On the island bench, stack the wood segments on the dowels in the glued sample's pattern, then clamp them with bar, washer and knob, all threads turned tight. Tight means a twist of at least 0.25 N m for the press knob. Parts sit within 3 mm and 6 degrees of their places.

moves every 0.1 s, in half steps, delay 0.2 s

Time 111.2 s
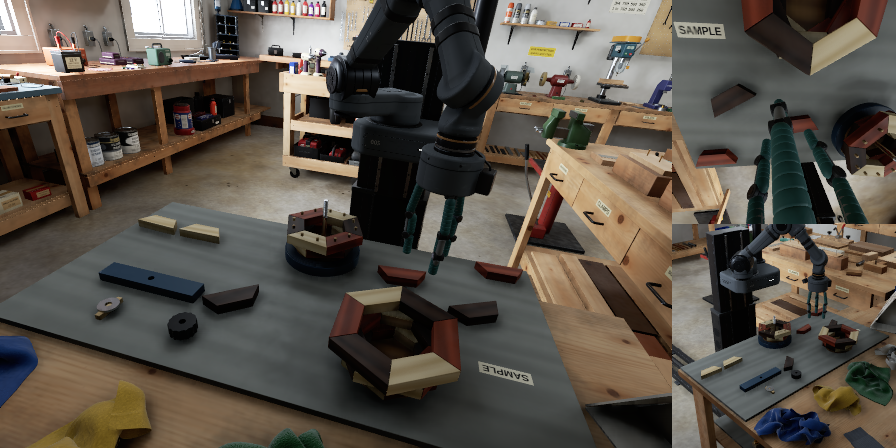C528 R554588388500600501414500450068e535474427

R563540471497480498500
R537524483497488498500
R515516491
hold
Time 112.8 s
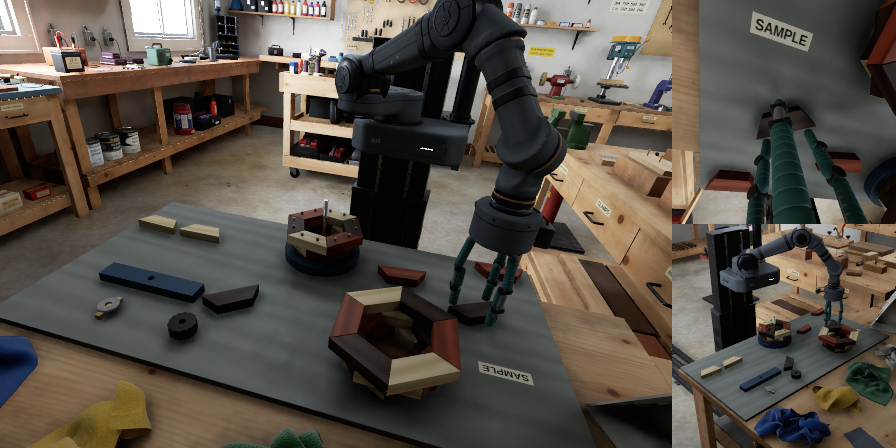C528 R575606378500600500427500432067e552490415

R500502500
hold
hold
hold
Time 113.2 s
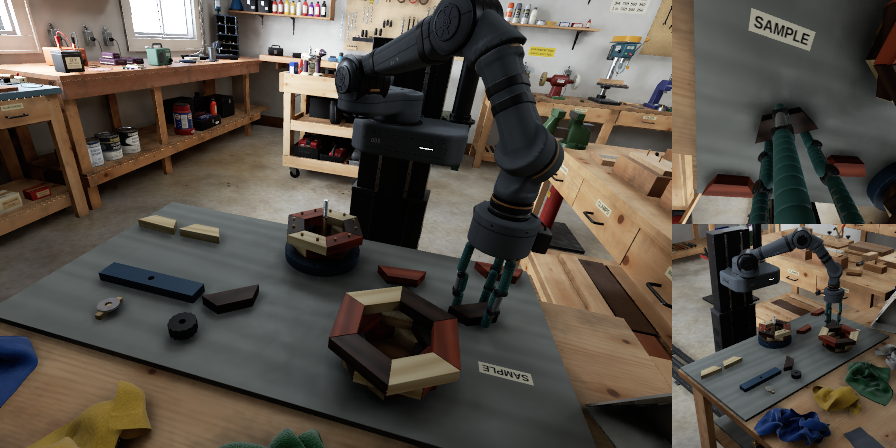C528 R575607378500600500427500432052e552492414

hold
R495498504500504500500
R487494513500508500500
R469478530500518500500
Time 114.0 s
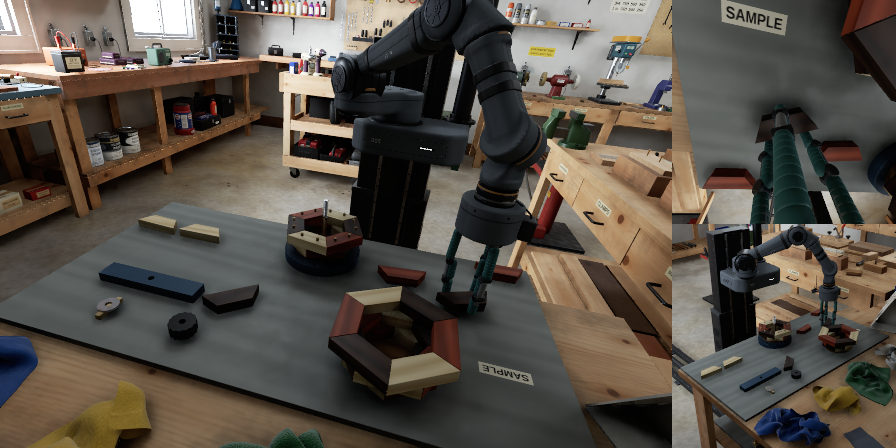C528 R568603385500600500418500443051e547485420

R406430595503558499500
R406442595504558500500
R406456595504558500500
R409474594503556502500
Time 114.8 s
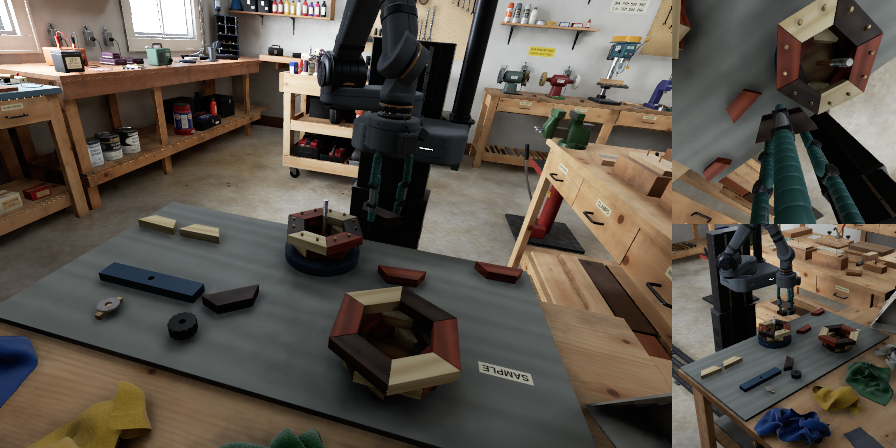C528 R529581424500600499403501524051e517459458

R482510517502512501500
R495506504502504501500
hold
hold
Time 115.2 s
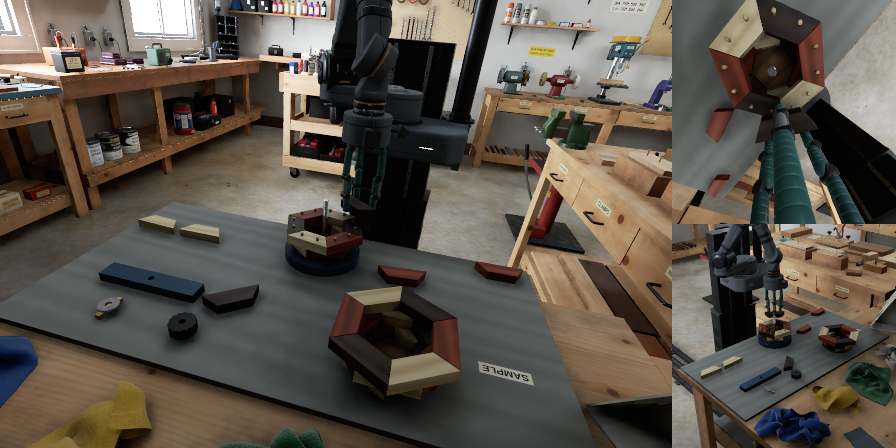C528 R519583434500600500410500543051e513458464

hold
hold
R497500498
R493502496
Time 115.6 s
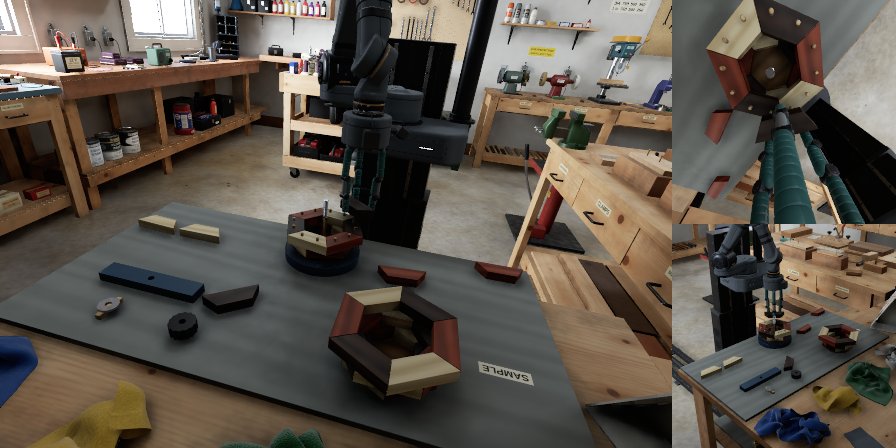C528 R519583434500600500410500543051e513458464

R493506496
R493508496
R495510497
R498510499
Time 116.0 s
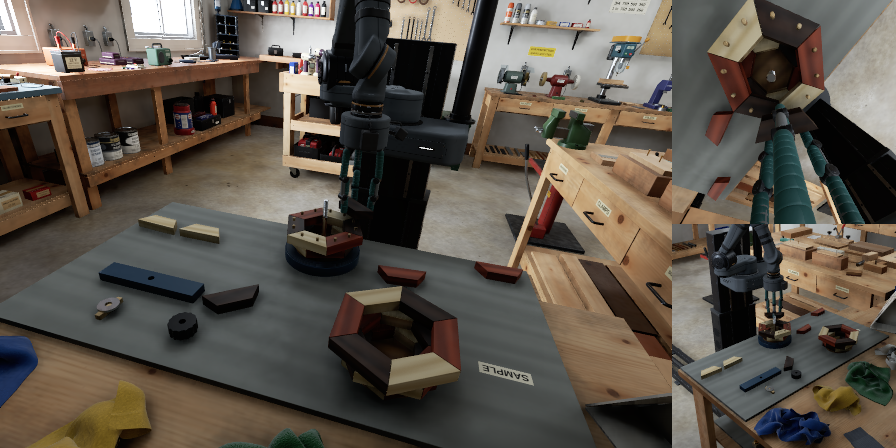C528 R518583433500600500410500543051e512459463

R500510500
R500512500
R500516500
R500518500
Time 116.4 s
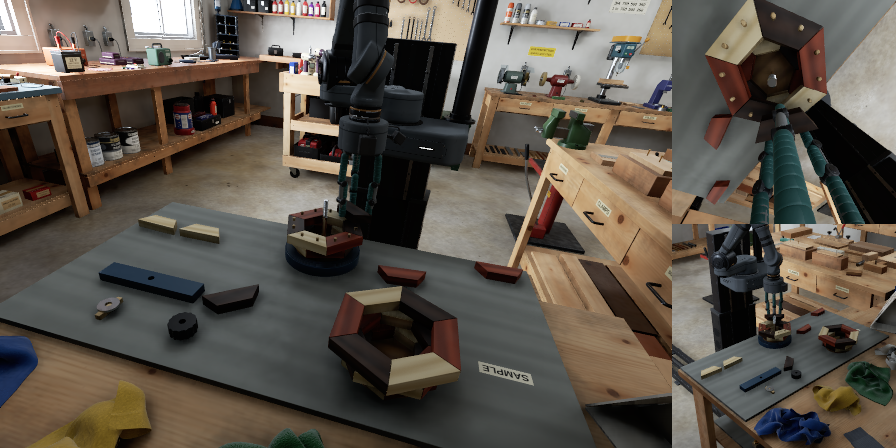C528 R518586433500600500410500543051e512460461

R500514500
hold
hold
R500506500e496508510
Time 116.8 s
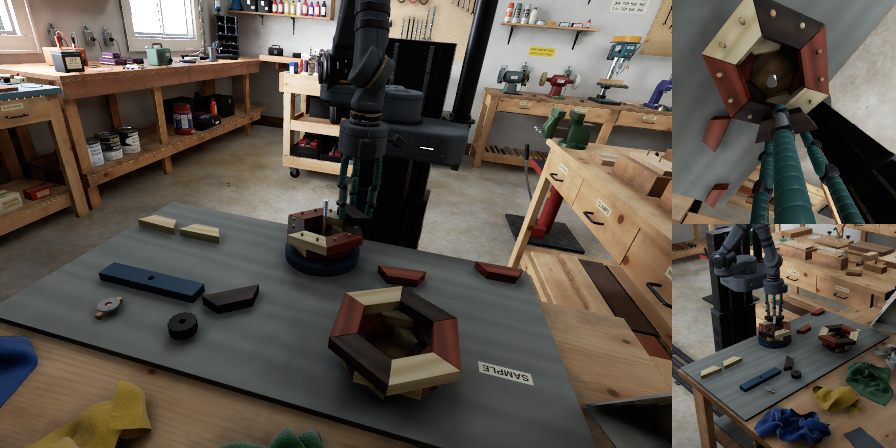C528 R518587433499600500410500543051e513461460

R500502500501500498510e496508510
R500500500501500498509
hold
hold
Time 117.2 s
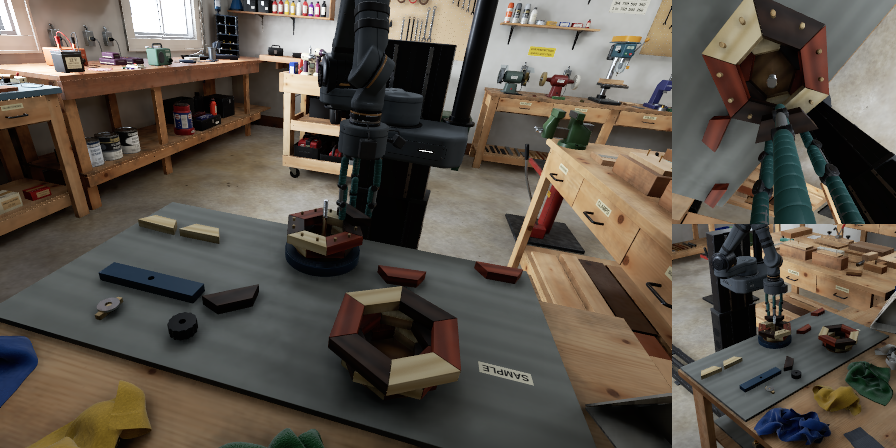C528 R518587433500600500410500543052e513462462

R500500500
hold
hold
R500492500500500500507
R503482499
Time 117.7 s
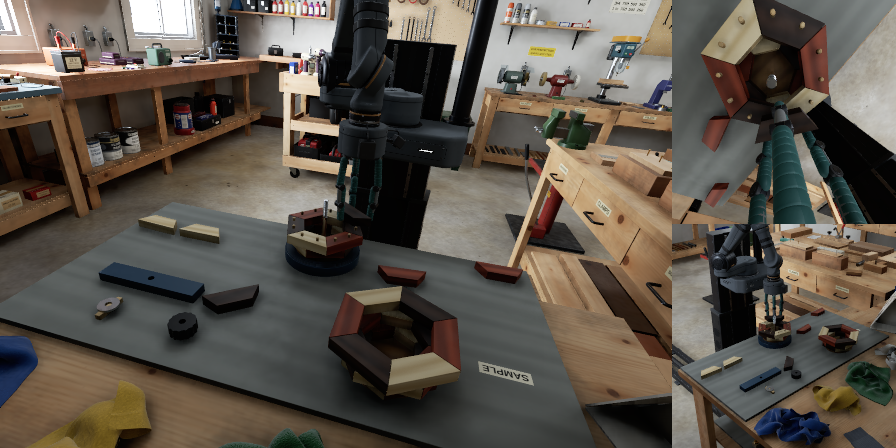C528 R518588433500600500410500543061e512462461

R512468491500496500500
R528460482500490500500
R559470473500484500500
R590486469500476500500
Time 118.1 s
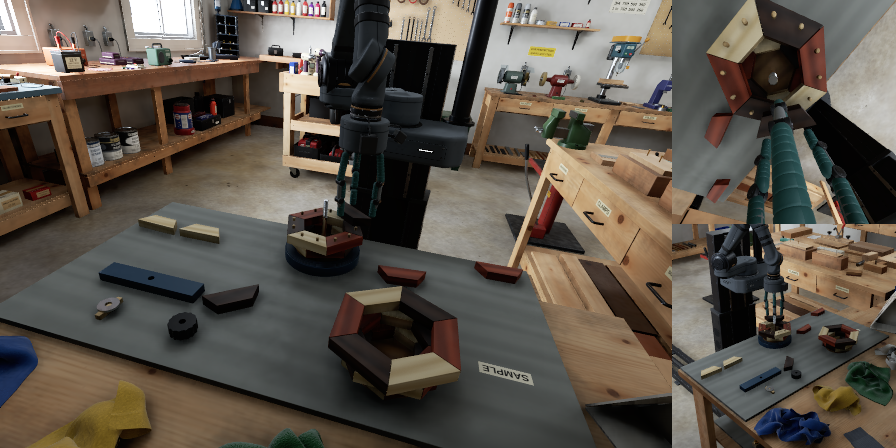C528 R519584432500600500409500542068e512460464

R614496468500470500500
R626502468500468500500
R631510471500468500500
R633520472500466500500
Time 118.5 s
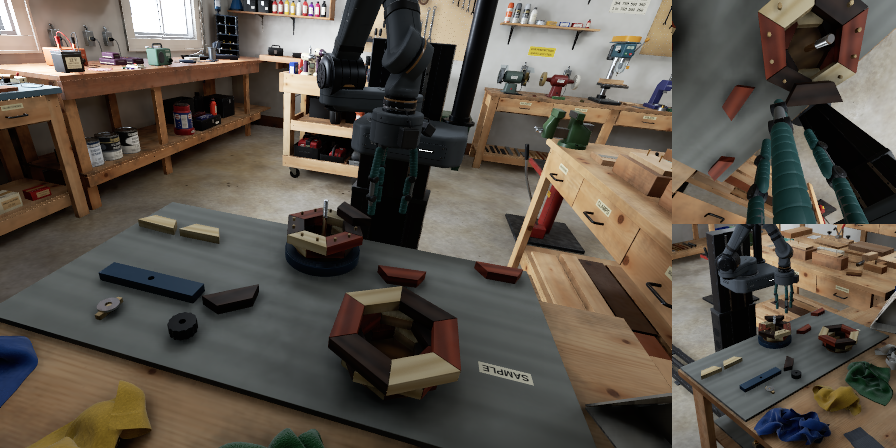C528 R537579426500600500403500526068e521459460

R635538473501466498500
R635554473499466497500
R632564474499468497500
R626568475499468497500e598574455
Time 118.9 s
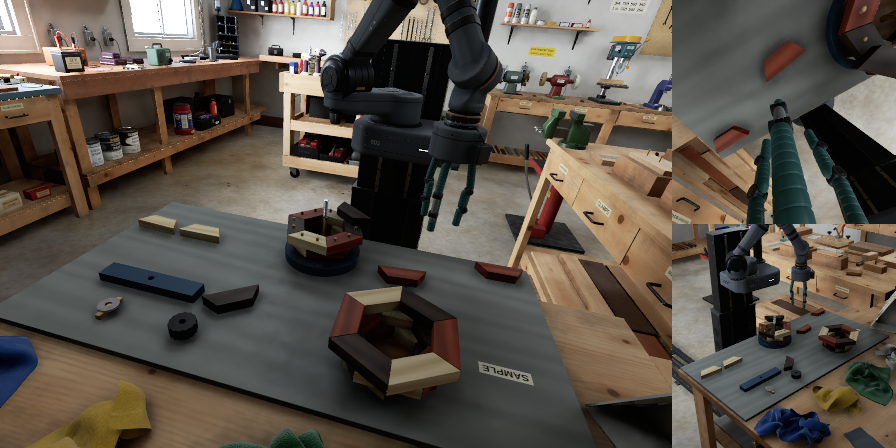C528 R566584420499600501400499501068e540465448

R611560477498472496500
R589546482498478496500
R557526488498486496500
R528514494499492497500
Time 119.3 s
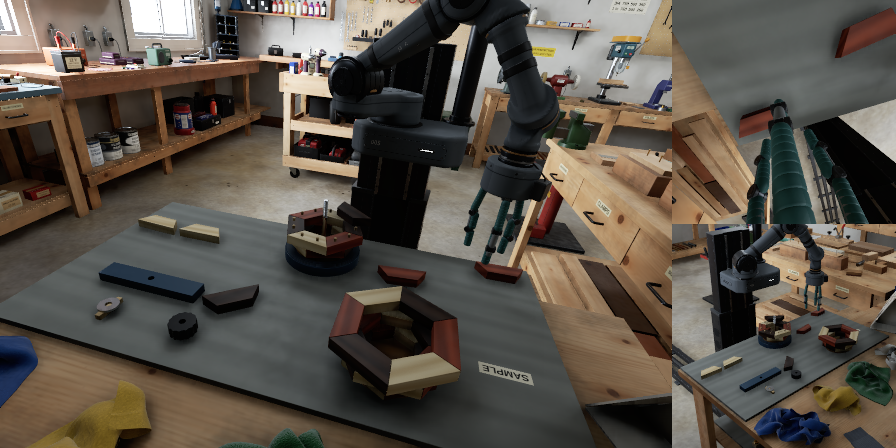C528 R593598415499600501403499478068e562480438

R508504495
hold
R498500499498500499500
R498500499
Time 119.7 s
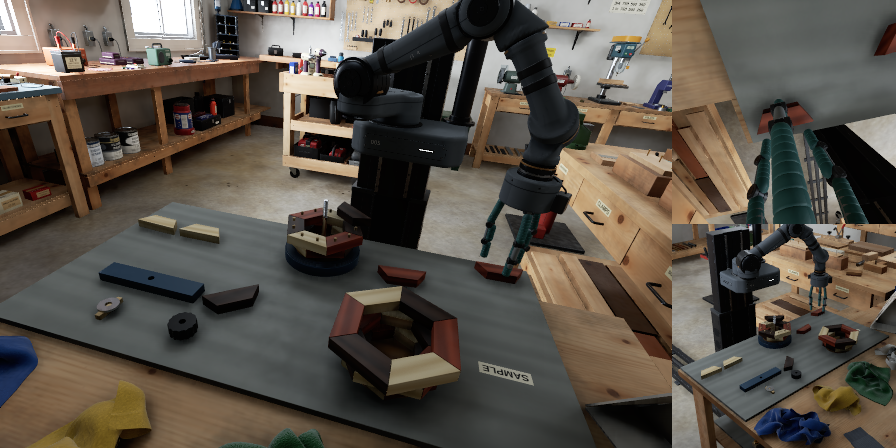C528 R602602414499600501404500471068e568484436

hold
hold
R500506500
R500512500
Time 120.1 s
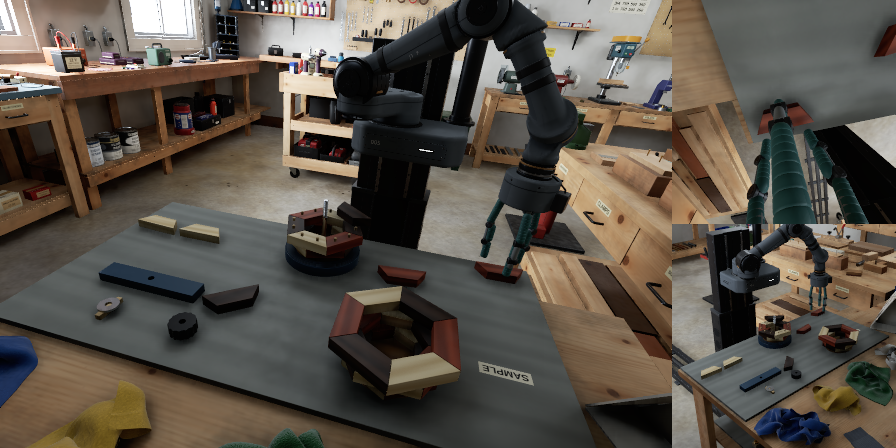C528 R601602413500600500404500470068e568484436

R500520500
R500524500500500500475
R500520500
R500514500
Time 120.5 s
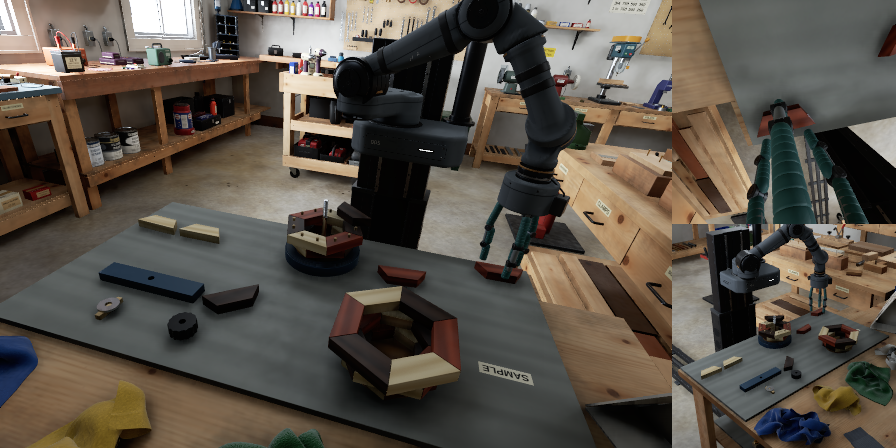C528 R601604413500600500404500470068e569486436

hold
R500502500
hold
hold
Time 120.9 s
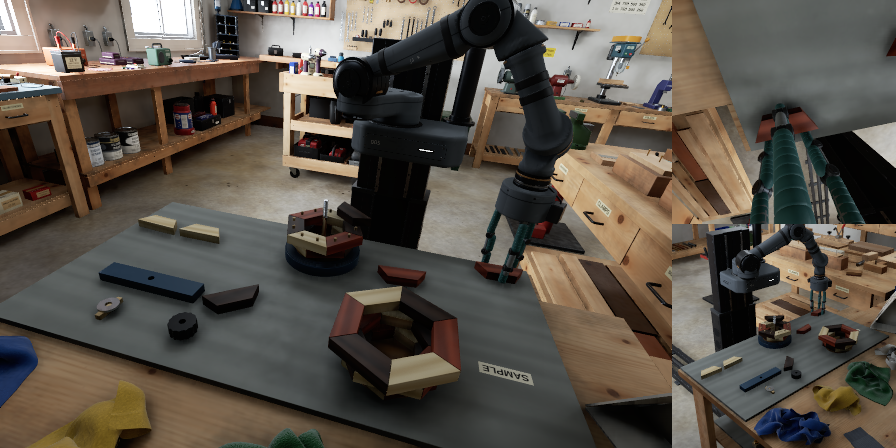C528 R601607413500600500404500470052e569488435

R494498499501504498500
R482494498501512498500
R454480498500530500500
R423464495500548500500
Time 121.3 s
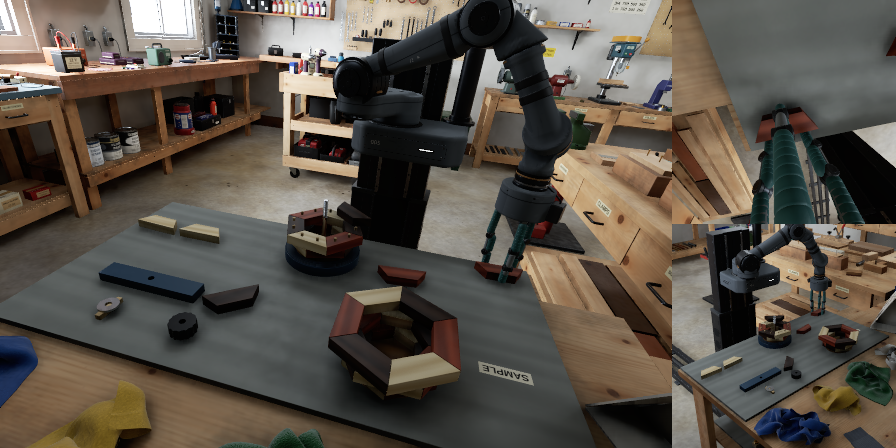C528 R601607413500600500404500472051e569488435

R395444491500566500500
R376432491502578501500
R368428493502584501500
R365430494502586501500
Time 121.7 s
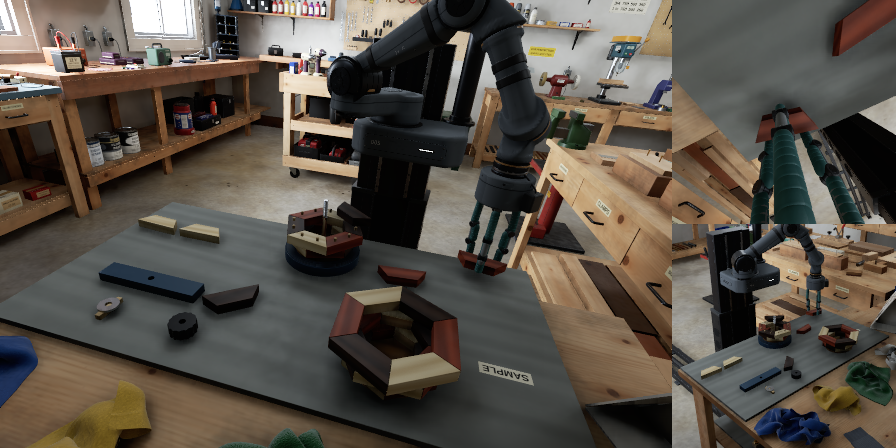C528 R586600412501600500400501506051e556480438

R364442495502586504500
R365456498502586504500e413474538
R368474500501586503500
R370488504502582501500
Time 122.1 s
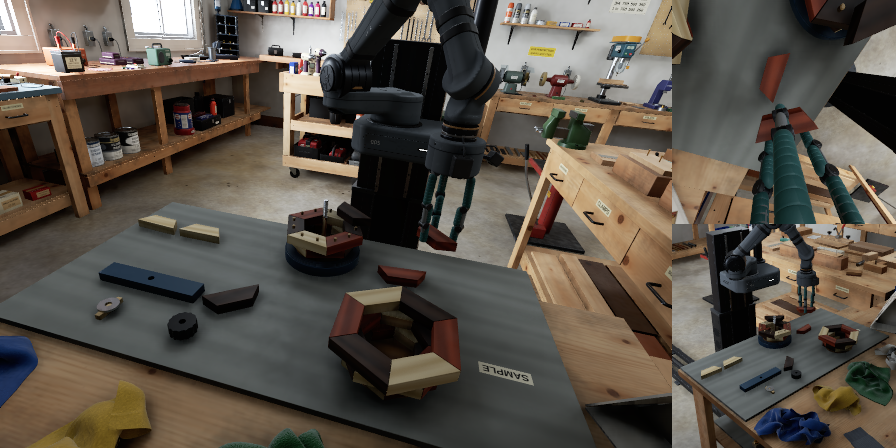C528 R556585410501600500424501565051e533467445

R387500507502572501500
R410508508501558503500
R446508507501536503500
R475508506499516502500
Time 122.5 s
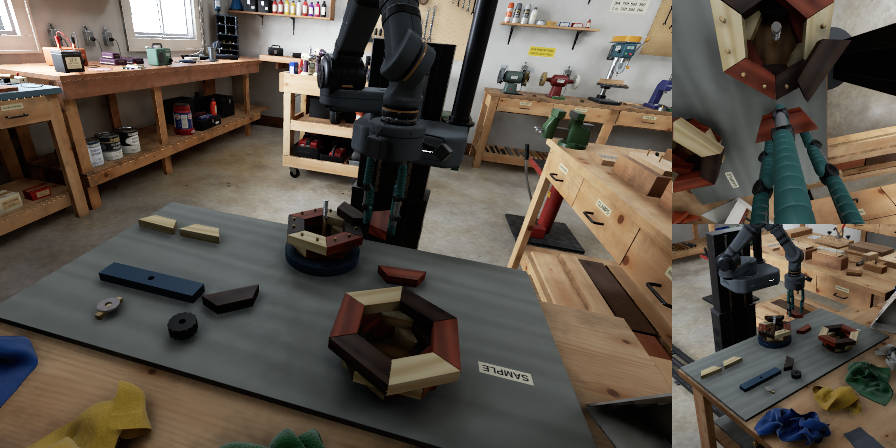C528 R529581411501600500475500597051e517465451

R492506502
hold
R500500500502500501500
hold
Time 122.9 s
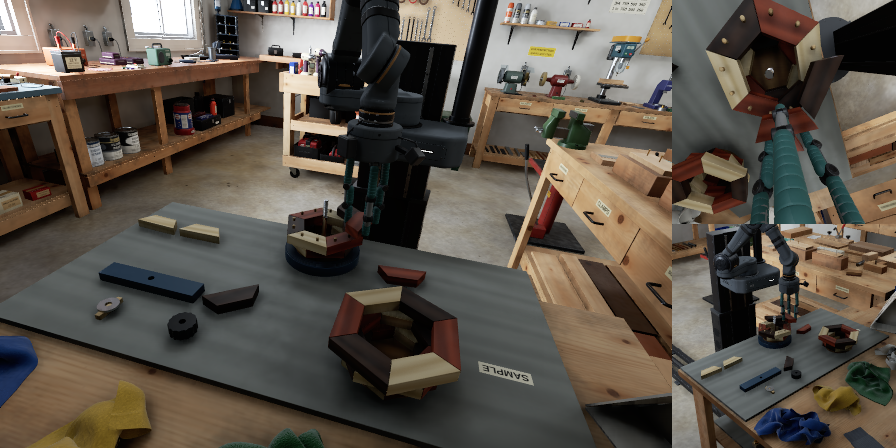C528 R521583412500600500492500600051e513465452

hold
R497500501
R494502501
R493506503
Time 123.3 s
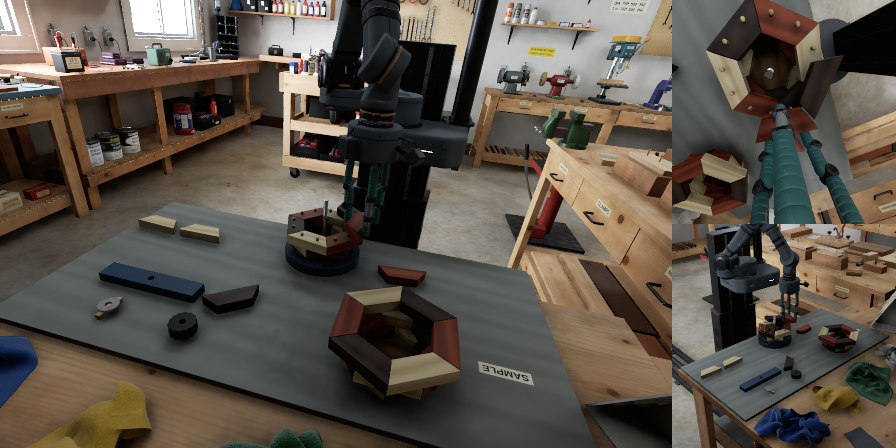C528 R521583412500600500492500600051e514465452

R493508503
R496508502
R497508501
R500510500
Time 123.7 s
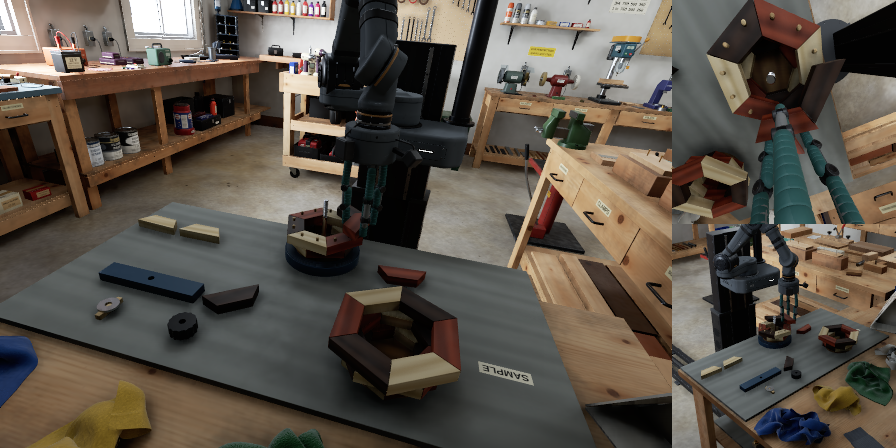C528 R520584413500600500492500600051e513466452

R500514500
R500516500
R500518500
R500516500
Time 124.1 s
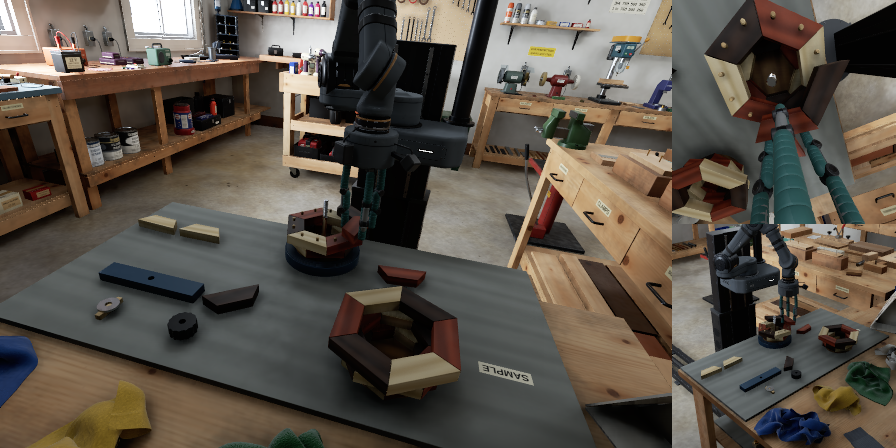C528 R519586413500600500492500600051e513467451

hold
hold
R500506500
R501502498499500497510
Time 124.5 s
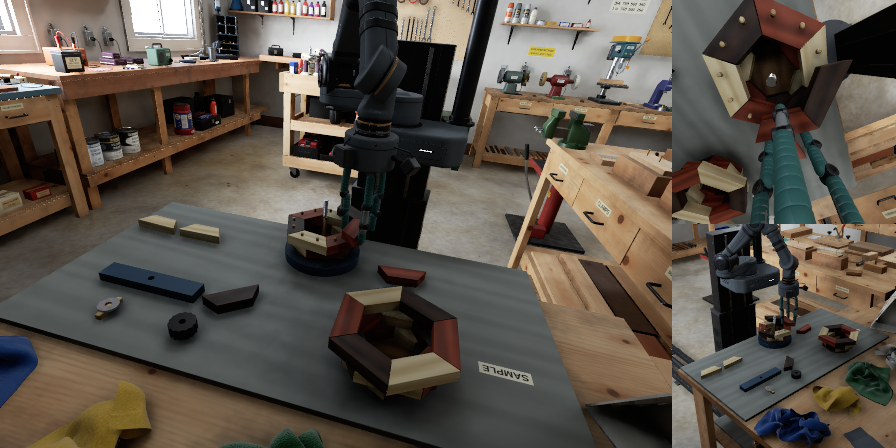C528 R519587413499600501492499600051e514468450

R501500498498500499509
hold
hold
hold
